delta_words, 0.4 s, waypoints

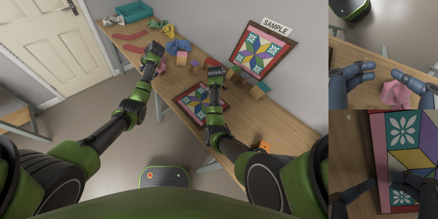R 338 719 555, 1 100 -1, -80 0 -60, 29, tips 0 -24 130, 12 22 131, -12 22 131. L -102 634 630, 0 100 0, -81 0 59, 29, tips 0 23 129, 12 -23 131, -12 -23 131. Base. Head 0 60. Camera 747, 0 87 50, 100 0 0

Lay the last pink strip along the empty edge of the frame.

R right 2 up 34 away 13 tipaway 0 open 1t500500500i500500500m500500500 L right 0 open 1t500500500i500500500m500500500 B500500500 E501500
